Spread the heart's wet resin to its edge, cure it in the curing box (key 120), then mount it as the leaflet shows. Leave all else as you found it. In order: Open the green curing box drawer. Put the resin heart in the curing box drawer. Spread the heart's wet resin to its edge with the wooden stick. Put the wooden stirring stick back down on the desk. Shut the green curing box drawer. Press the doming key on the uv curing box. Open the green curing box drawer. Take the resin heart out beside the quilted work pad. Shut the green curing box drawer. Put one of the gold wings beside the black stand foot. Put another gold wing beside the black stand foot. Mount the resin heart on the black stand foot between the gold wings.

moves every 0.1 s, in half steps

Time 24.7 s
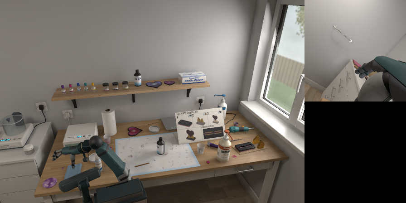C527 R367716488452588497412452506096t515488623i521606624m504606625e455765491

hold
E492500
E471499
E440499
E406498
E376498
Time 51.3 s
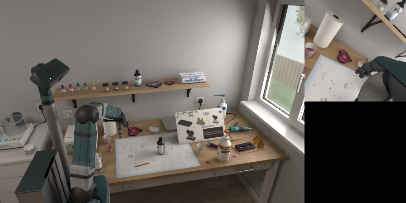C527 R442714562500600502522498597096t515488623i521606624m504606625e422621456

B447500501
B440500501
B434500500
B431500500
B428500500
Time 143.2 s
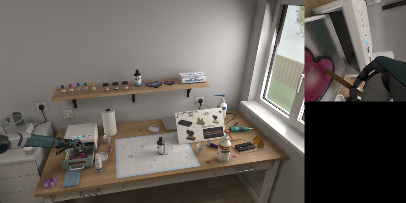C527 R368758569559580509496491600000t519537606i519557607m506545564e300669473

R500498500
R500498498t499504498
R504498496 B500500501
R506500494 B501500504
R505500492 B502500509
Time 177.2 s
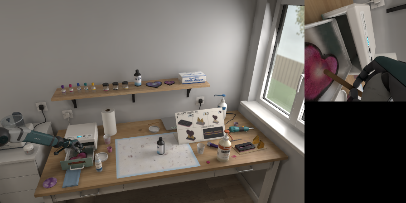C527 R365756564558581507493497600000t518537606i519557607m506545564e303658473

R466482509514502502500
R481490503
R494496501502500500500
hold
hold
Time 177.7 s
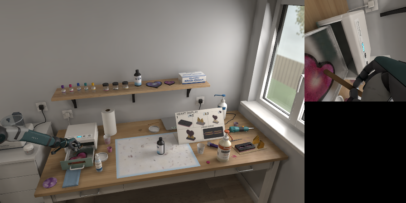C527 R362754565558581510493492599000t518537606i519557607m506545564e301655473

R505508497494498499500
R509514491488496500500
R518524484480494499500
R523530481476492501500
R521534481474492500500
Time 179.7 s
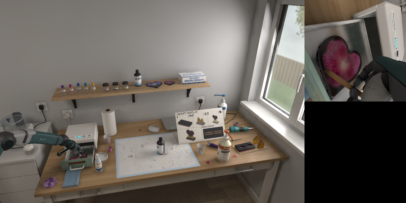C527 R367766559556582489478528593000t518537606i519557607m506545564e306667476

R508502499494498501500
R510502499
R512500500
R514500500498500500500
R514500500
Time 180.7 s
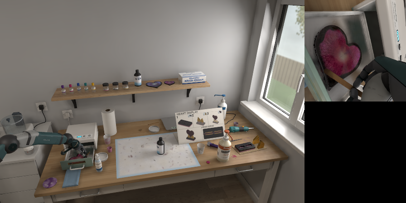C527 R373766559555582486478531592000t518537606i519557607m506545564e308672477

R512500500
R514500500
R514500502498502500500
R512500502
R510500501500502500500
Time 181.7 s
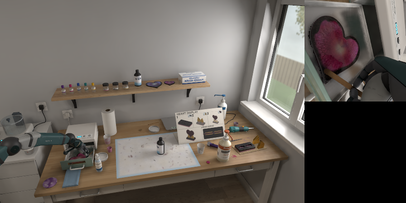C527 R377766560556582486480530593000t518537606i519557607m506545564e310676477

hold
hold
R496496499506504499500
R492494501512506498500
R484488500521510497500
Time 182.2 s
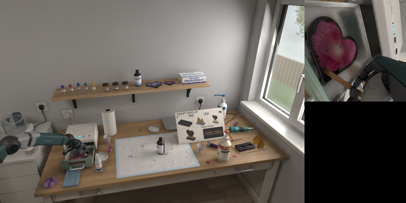C527 R377766560556582488483525595000t518537606i519557607m506545564e310674476

R480482501525512495500
R471470504529512496500
R463464507529510496500
R452462512527506498500
R447464515524504499500
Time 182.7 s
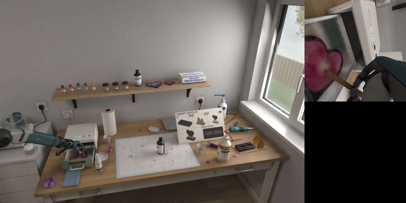C527 R367758563558581504492502600000t518537606i519557607m506545564e304661474

R454470514520504501500
R466478511516502500500
R481488505
hold
hold
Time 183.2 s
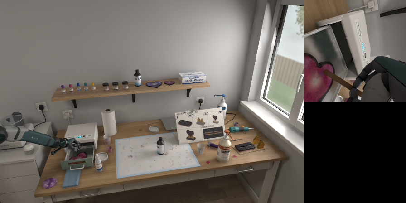C527 R362754565558581510493492599000t518537606i519557607m506545564e300655473

hold
R501480496
R500456488
R491432479492496499500
R478424471482490498500
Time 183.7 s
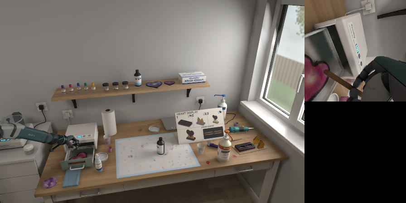C527 R360744562559581509491496600000t518537606i519557607m506545564e299650469

R461438472473480494500
R449462475465470491500
R443478476461464491500
R443482476461464493500
R443482476460462495500
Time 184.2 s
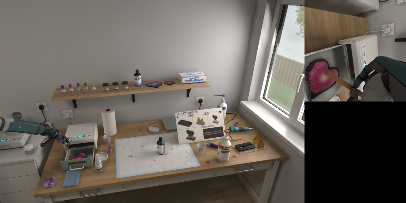C527 R347735555563577501466527590000t518537606i519557607m506545564e291639464

R442484478462462495500
R442484478464460495500
R443484476464460497500
R443482476464458497500
R442482478466458497500
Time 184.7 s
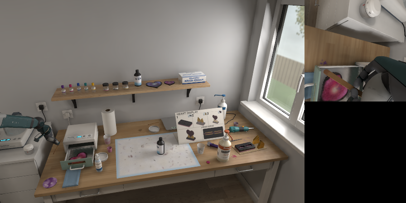C527 R333731549566575501440552560000t518537606i519557607m506545564e286635462

R444482478468456500500
R445484476467456502500
R445484476467456502500
R445482476469456502500
R447482476471456504500
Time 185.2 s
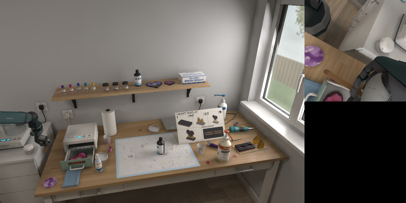C527 R319726543565576507424563518000t518537606i519557607m506545564e281633461

R447482476471454506500
R447484476471454506500
R445484476471454508500
R443486476473454508500
R443486476474454511500
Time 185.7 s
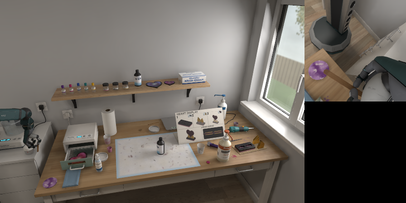C527 R305722537556582513423557471000t518537606i519557607m506545564e276632462

R441488474474454511500
R439490471474454513500
R435494471474454513500
R433496471476454513500
R431500470476454513500
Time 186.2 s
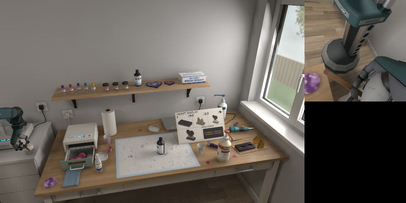C527 R288720530541590515439539432000t518537606i519557607m506545564e270632462

R430504468476454513500
R426508468476454515500
R422508467476454513500
R420510465478454513500
R422512465478454515500
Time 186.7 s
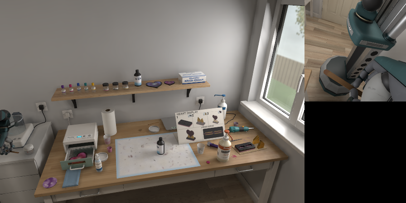C527 R266723521524597509469517406000t518537606i519557607m506545564e262632463

R426512468478456513500
R429512470478460513500
R445510476483468510500
R464506483487478508500
R485502492493488505500
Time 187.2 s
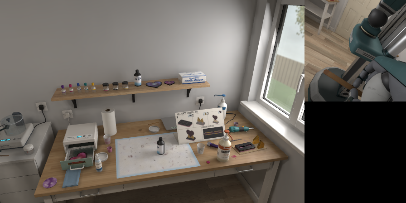C527 R251725515514599500497500400000t518537606i519557607m506545564e253634465

hold
R502500500
hold
B501500499
B505500490
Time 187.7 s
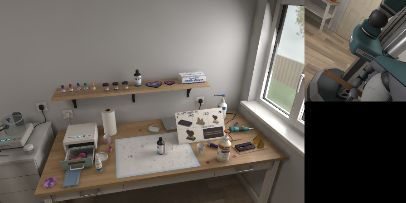C527 R251725515514599500497500400000t518537606i519557607m506545564e253634465

B513500472
B521499453
R508500501 B527499441
B528498440
R502500498 B525499447
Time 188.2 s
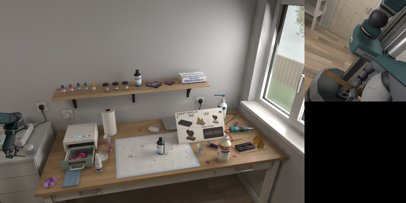C527 R282725515513599497480500402000t518537606i519557607m506545564e273634465

B518499462
B509500482
R494498500 B504500495
R492498501 B506500502
B512500503
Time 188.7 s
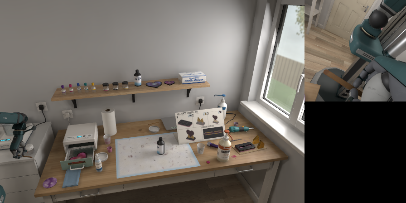C527 R291725514514599497475500403000t518537606i519557607m506545564e282634465

B518500503
B523500503
B528500504
B533500505
B538500506
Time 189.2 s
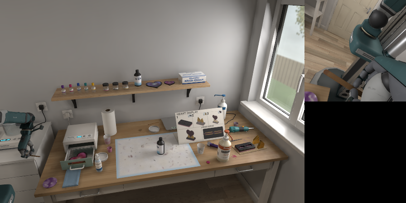C527 R304725515513599497476500403000t518537606i519557607m506545564e294634466

B543500506
B548500507
B552500507
B556500508
B560501509
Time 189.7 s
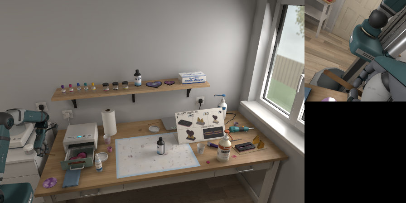C527 R328725518514599497479500402000t518537606i519557607m506545564e318634468

B563501510
B566501508
B569500507
B572500509
B574501510
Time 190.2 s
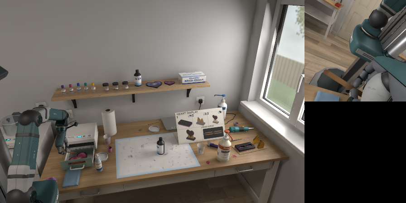C527 R359725522514599498482500402000t518537606i519557607m506545564e350634472

B576501512
B577501510
B578501509
B579501510
B579501510
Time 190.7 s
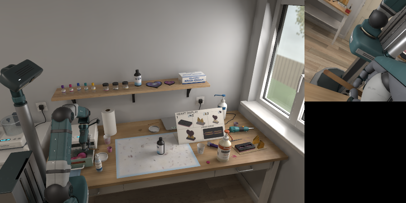C527 R394725528514599498486500401000t518537606i519557607m506545564e387634478

B579501510
B579501510
B579501510
B577501510
B575501509
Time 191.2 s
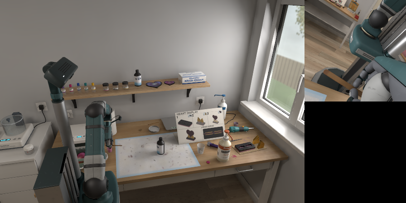C527 R430725536514599499490500401000t518537606i519557607m506545564e425634485

B573500509
B571500509
B569501510
B566501510
B562500507
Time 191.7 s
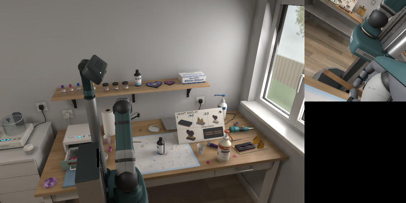C527 R461725544514599499493500400000t518537606i519557607m506545564e458634493

B558500506
B555500508
B551500508
B546500507
B542500506
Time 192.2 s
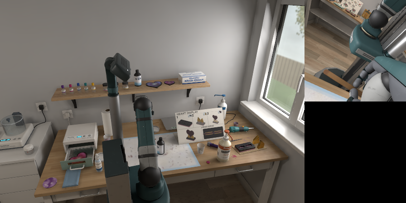C527 R485725550514599499495500400000t518537606i519557607m506545564e483634500

B537500506
B532500505
B527500504
B522500503
B516500502
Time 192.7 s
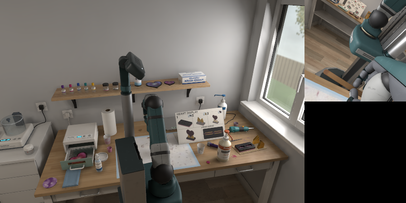C527 R497725554514599500497500400000t518537606i519557607m506545564e498634504

B510500501
B505500501
hold
hold
hold
hold
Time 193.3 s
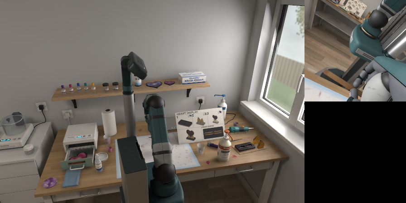C527 R498725554514599500497500400000t518537606i519557607m506545564e500634505

R490516497500498500500
R476534495500494500500
R461558493500490500500
R451576492500486500500
R445588489500486500500
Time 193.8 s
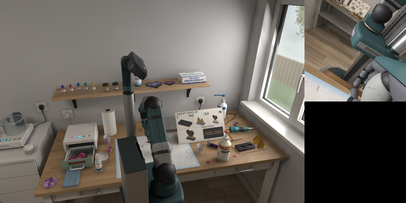C527 R491736553514599500503500400000t518537606i519557607m506545564e496637508

R445590489500484500500
R443590489500484500500
R445590489502484500500
R445590489502486500500
R449588491502486500500
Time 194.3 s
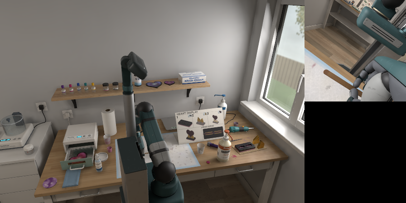C527 R476760550515599502517500401000t518537606i519557607m506545564e484649515

R463584493500490500500
R478576497500494500500
R492566499
R498556500502498502500
R502544498
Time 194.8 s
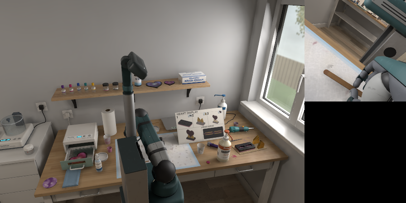C527 R470778549515599503522499402000t518537606i519557607m506545564e477662520

R502530500
R502514500
R500504500
hold
hold
Rt501502499i500499500
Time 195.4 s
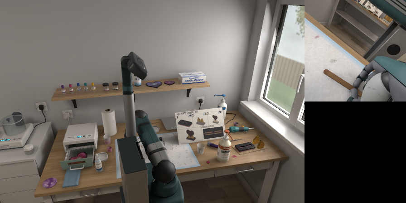C527 R470783549514599503522500403000t518537606i519557607m506545564e477664521

Rt499500500i500499500
Rt500498500i500502500
Rt500495500i500504500
Rt500493500i499508500m500500502
Ri499506500m500499505
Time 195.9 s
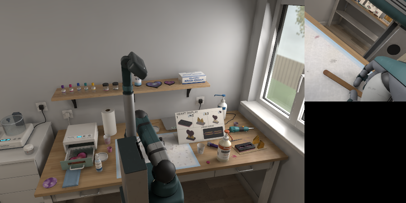C527 R470783549514599503522500403005t517532606i518561608m506545565e477664521

Rm500500506
Rm500500506
Rm500500505
hold
hold
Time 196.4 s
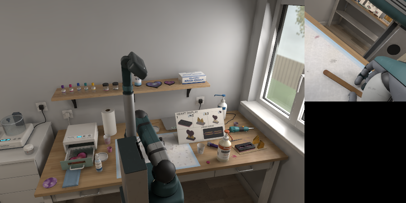C527 R470783549514599503522500403010t517529606i518565608m506544574e477664521

Rm500500501
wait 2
R500480500
R500458500
R501432496508506499500
R501414492515512496500
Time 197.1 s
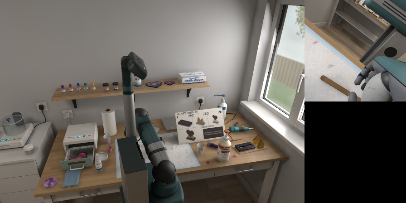C527 R470775549515599505521502402010t517529606i518565608m506544574e478658518

R501398490523518495500
R502392488527524495500
R507398491531532494500
R511414495531540492500
R516438504529544492500
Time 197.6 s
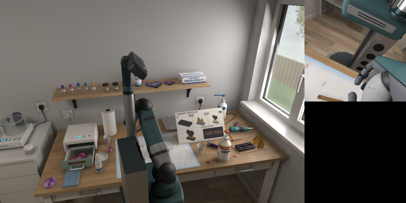C527 R472750548523594525498526404010t517529606i518565608m506544574e485635502

R519458509527546493500
R521474511527548495500
R523484511525550495500
R523488513523552497500
R522490515522552499500
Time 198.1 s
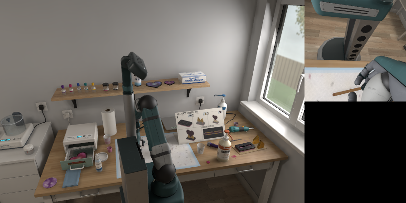C527 R478742551541586532461548421010t517529606i518565608m506544574e490628495

R522490515522550499500
R524492513522550501500
R524492513522552503500
R524490513522552503500
R523490511520552505500
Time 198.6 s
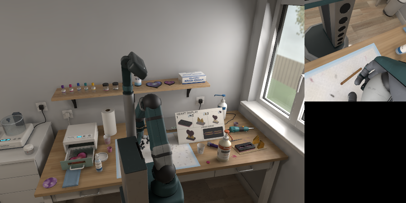C527 R484740554554580526431559458010t517529606i518565608m506544574e495625491

R525490511520552505500
R524490513519552507500
R526490514519550509500
R527490512517550508500
R527490512517552510500
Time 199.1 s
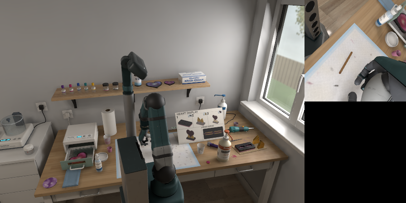C527 R491737557558581513419558503010t517529606i518565608m506544574e500622486

R527490512519552511500
R529488512519552512500
R529488510519550512500
R531488510518550514500
R531490508518550514500
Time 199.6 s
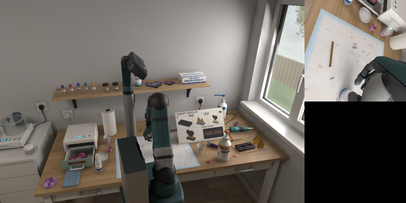C527 R498735559551586500425545548010t517529606i518565608m506544574e504619481

R531488508518550516500
R531490508518550516500
R533490506518548518500
R533490506518548518500
R534488504520548521500
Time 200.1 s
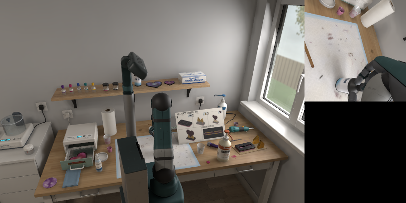C527 R505733561536593495449524583010t517529606i518565608m506544574e507617476

R536488505519548521500
R536488505519546523500
R536490503519546523500
R536490503521546523500
R534490500521544523500
